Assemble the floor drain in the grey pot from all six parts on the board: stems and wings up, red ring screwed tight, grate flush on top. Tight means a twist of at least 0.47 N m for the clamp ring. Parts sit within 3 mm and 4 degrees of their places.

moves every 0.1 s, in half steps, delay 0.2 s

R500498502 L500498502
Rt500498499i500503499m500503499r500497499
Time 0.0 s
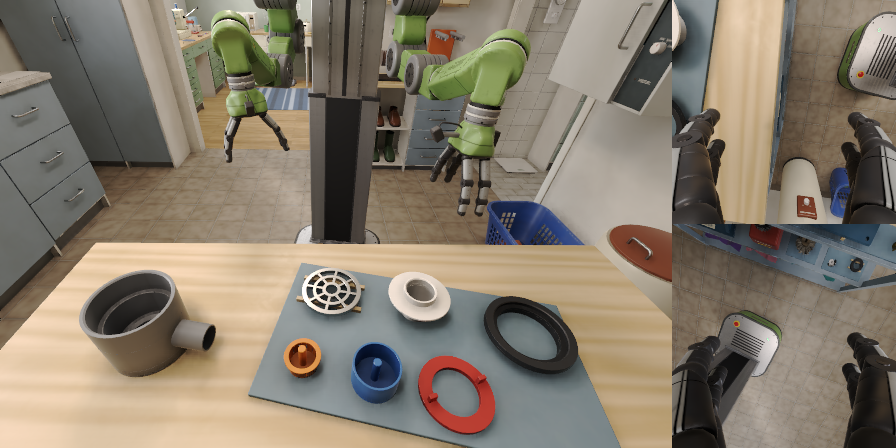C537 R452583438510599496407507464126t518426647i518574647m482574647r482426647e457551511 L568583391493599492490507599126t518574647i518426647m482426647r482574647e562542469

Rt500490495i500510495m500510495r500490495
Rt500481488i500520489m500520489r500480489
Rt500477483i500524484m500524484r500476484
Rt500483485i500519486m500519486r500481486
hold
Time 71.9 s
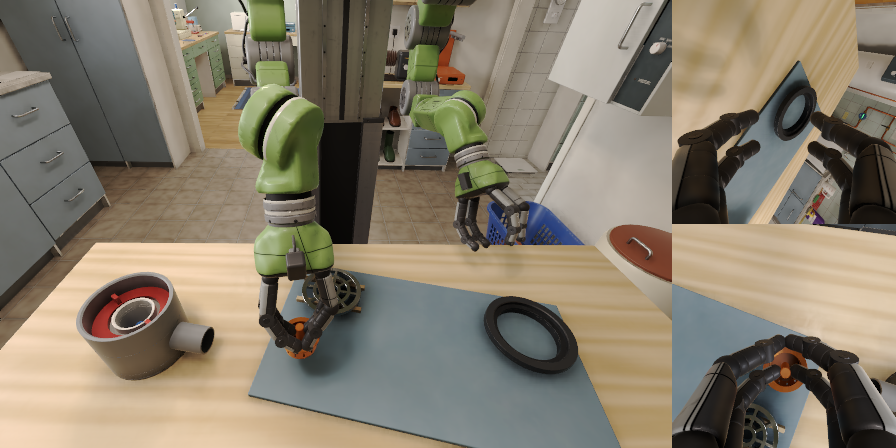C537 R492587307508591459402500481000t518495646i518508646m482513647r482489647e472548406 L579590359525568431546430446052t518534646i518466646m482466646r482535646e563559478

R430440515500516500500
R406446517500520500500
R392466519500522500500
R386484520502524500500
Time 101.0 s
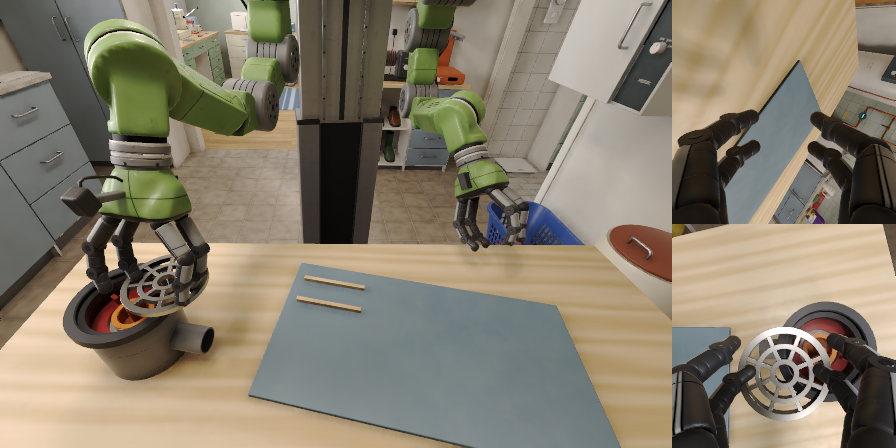C537 R438576317493593463402501521088t518448647i518552646m482540647r482460647e457547410 L579590359525568431546429446052t518534646i518466646m482466646r482535646e563561478

R478496506
R494496504500502500500
hold
hold
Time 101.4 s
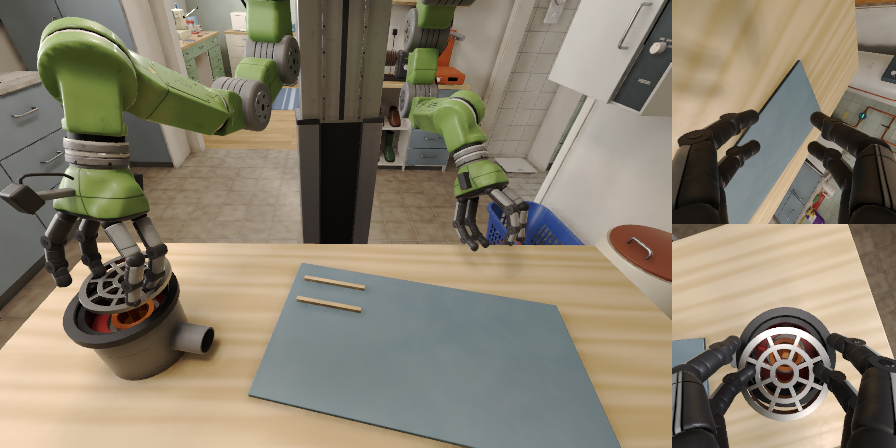C537 R429576318490593464404500527088t518448647i518552646m482540647r482460647e455546410 L579590359525568431546429446052t518534646i518466646m482466646r482535646e563561478

hold
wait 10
R500498500
R498500496
R496502490
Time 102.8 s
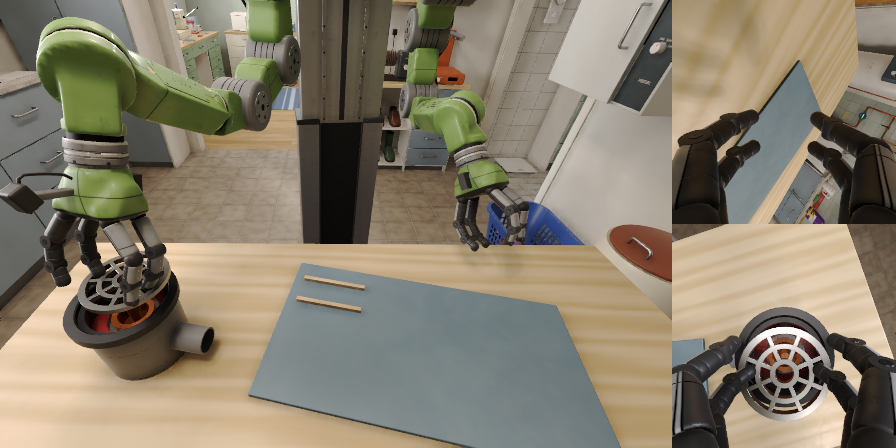C537 R429576318490593464404501527088t518448647i518552646m482540647r482460647e455546410 L579590359525568431546429446052t518534646i518466646m482466646r482535646e563561478

R496504486
R496506488
R498508492
R500514498
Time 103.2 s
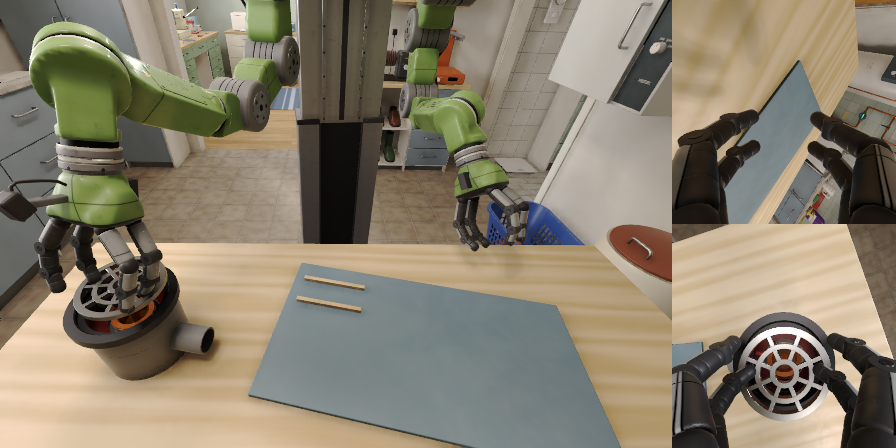C537 R428577315490593464404500527088t518448647i518552646m482540647r482460647e454546407 L579590359525568431546429446052t518534646i518466646m482466646r482535646e563561478

R502518502
R502516504
R502510504t500506500i500497500m500523497r500478497
Rt500508500i500491500m500506499r500494499
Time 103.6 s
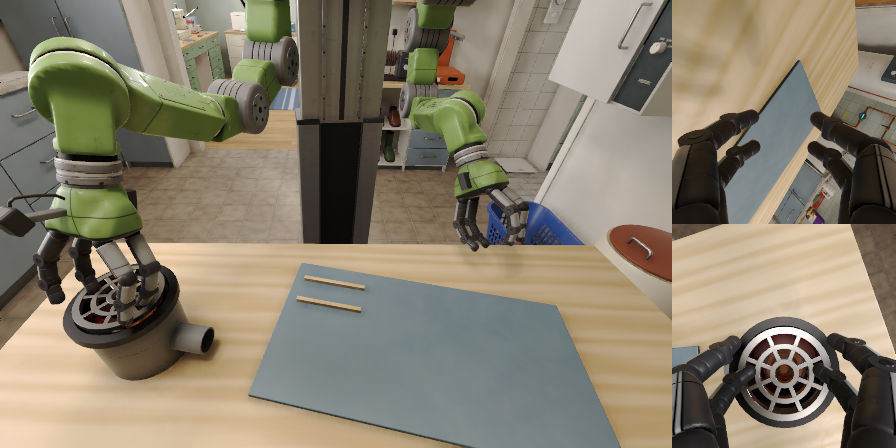C537 R428581314490593464404500527088t518448647i518552646m482540647r482460647e454548407 L579590359525568431546429446052t518534646i518466646m482466646r482535646e563561478

R500500502i500488500m500502499r500498499
R500500502t500505500i500494500m500501500r500499500
Rt500505500i500495500
Rt500500499i500499500m500499500r500501500
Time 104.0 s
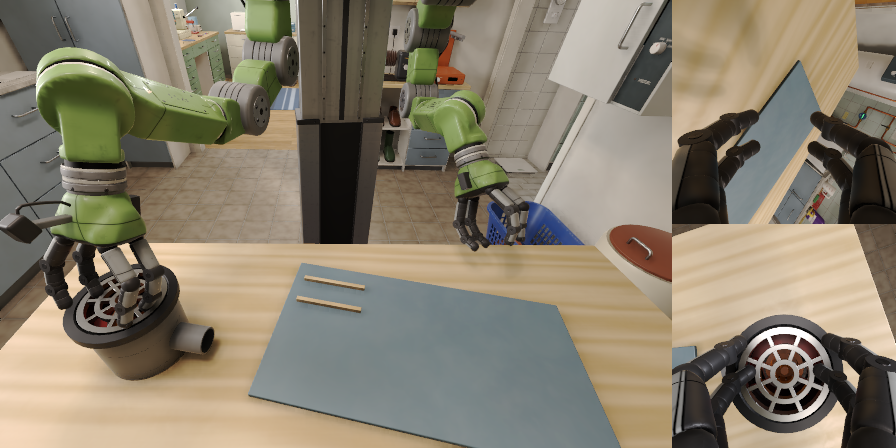C537 R428582314490593464404500527071t518455647i518543646m482540646r482460646e454548408 L579590359525568431546429446052t518534646i518466646m482466646r482535646e563561478

Rt500505499i500490499m500490499r500510499
hold
Rt500506500i500491499m500489499r500511499
Rt500499501i500505501m500502501r500498501
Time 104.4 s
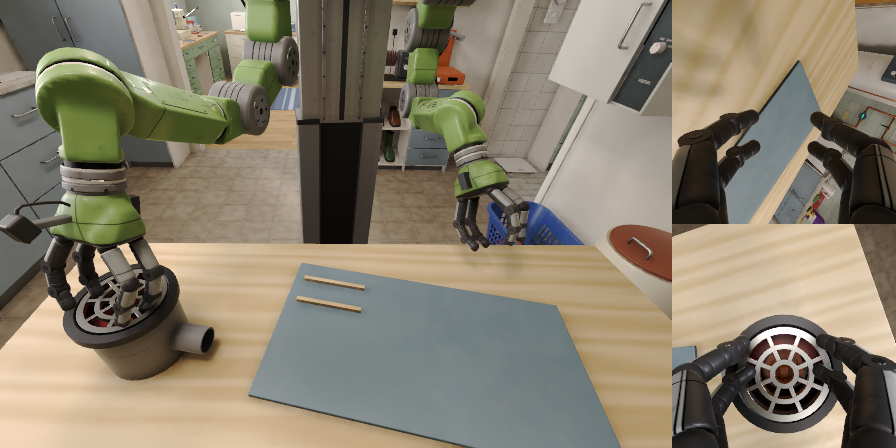C537 R428582314490593464404500527061t518460646i518537646m482539646r482461646e454548407 L579590359525568431546429446052t518534646i518466646m482466646r482535646e563561477

R502494504m500504501r500496501
R500482504m500507501r500494501
R496452510r500496500
R490428522m500501500r500499500
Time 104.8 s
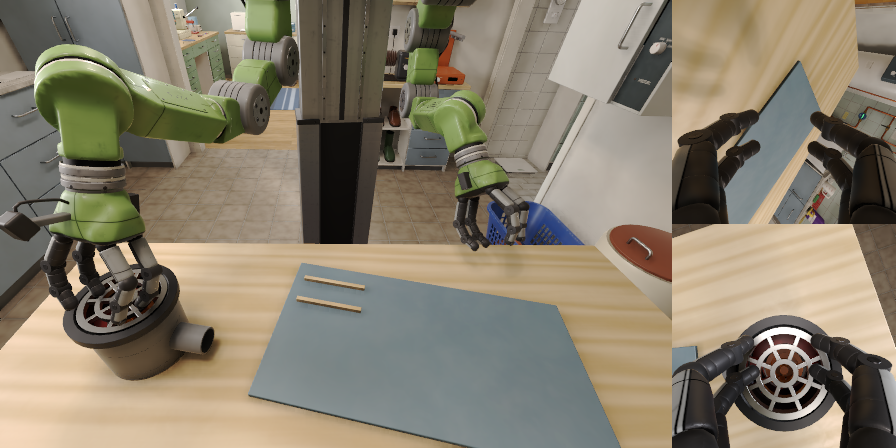C537 R428581315490593464404500527062t518461647i518538647m482538647r482461647e454547407 L579590359525568431546429446052t518534646i518466646m482466646r482535646e563561477

R479420546
R469428568r500501500
R459448583
R459474585
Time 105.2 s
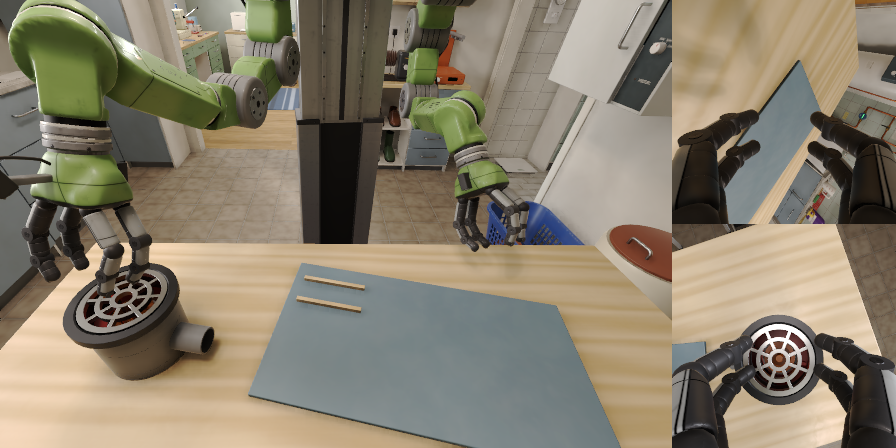C537 R425567321490592463404501527063t518460647i518540647m482541647r482459647e453543410 L579590359525568431546429446052t518534646i518466646m482466646r482535646e563561478

R467492568
R477498544
R488500522
R496500510
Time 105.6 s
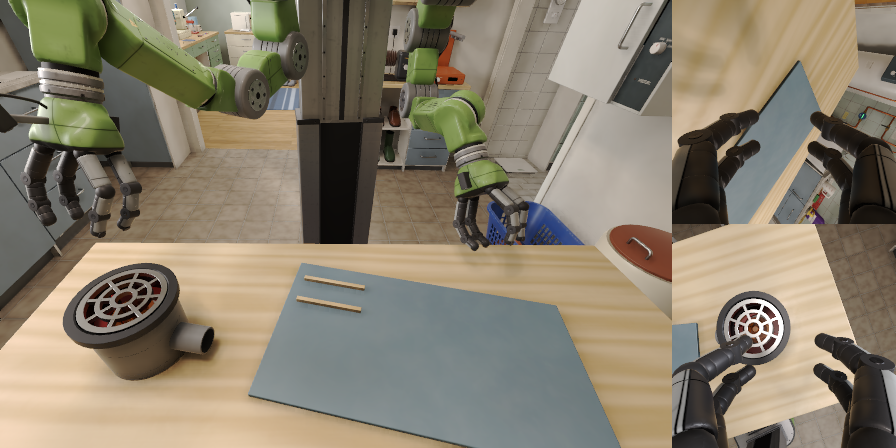C537 R417562335490592463404501527063t518460647i518540647m482541647r482460647e453543419 L579589359525568431546429446052t518534646i518466646m482466646r482535646e563561477

hold
hold
hold
hold
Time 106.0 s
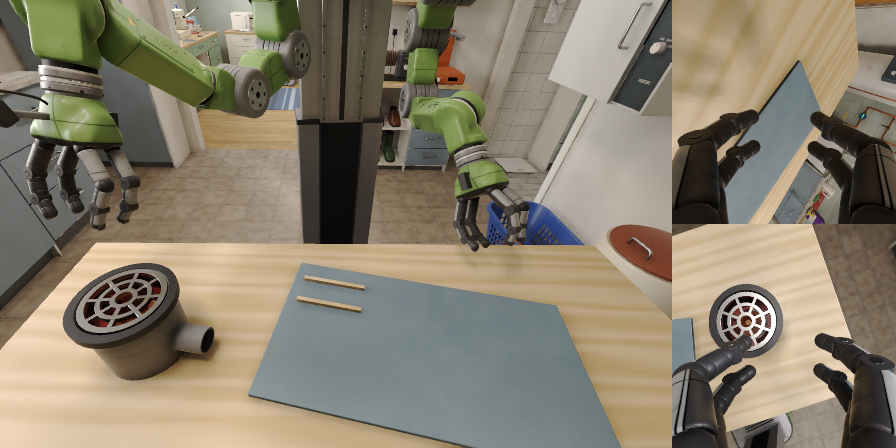C537 R416562337490593464404501527063t518460647i518540647m482541647r482460647e452543419 L579590359525568431546430446052t518534646i518466646m482466646r482535646e563561477

hold
hold
hold
hold
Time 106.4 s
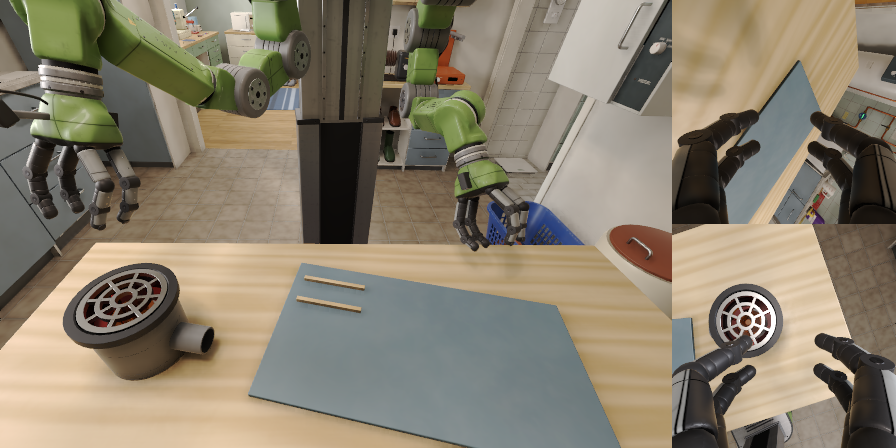C537 R416562337490593464404500527063t518460647i518540647m482541647r482460647e452543419 L579590359525568431546429446052t518534646i518466646m482466646r482535646e563561477

hold
hold
hold
hold
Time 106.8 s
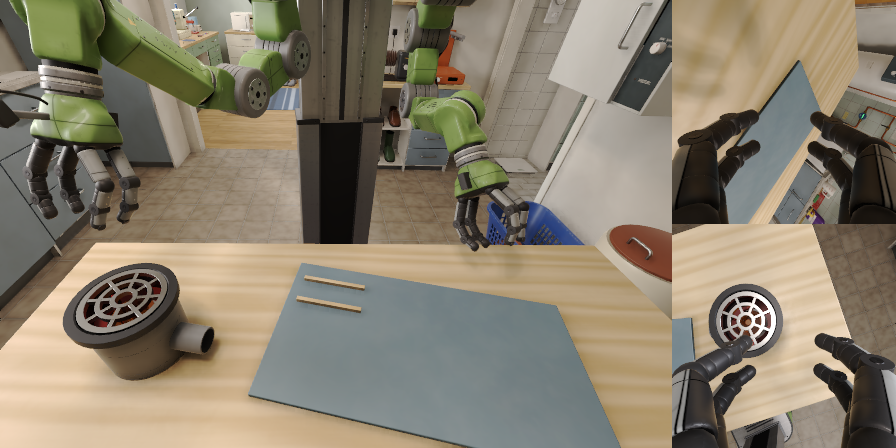C537 R416562337490593464404500527063t518460647i518540647m482541647r482460647e452543419 L579590359525568431546429446052t518534646i518466646m482466646r482535646e563561477

done
